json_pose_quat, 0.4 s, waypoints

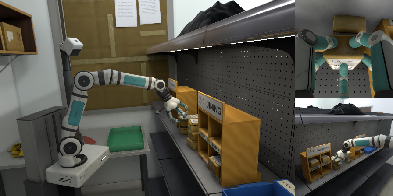R 607 334 100, 46 23 -86, 35 84 42, 56, tips 0 -32 144, 29 -11 143, 28 34 146, -19 26 143, -41 -17 147. Base. Camera 786 -820 479, -31 93 -21, 95 31 -6
{"arm": {"position": [0.607, 0.334, 0.100], "rotation": [0.205, 0.222, 0.937, 0.174], "gripper": 0.056, "thumb": [0.000, -0.032, 0.144], "index": [0.029, -0.011, 0.143], "middle": [0.028, 0.034, 0.146], "ring": [-0.019, 0.026, 0.143], "little": [-0.041, -0.017, 0.147]}, "base": [0.000, 0.000, 0.000]}

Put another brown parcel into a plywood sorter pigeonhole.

{"arm": {"position": [0.549, 0.256, 0.166], "rotation": [0.185, 0.196, 0.946, 0.178], "gripper": 0.041, "thumb": [0.000, -0.031, 0.143], "index": [0.026, -0.009, 0.143], "middle": [0.016, 0.022, 0.142], "ring": [-0.016, 0.022, 0.142], "little": [-0.026, -0.009, 0.142]}}
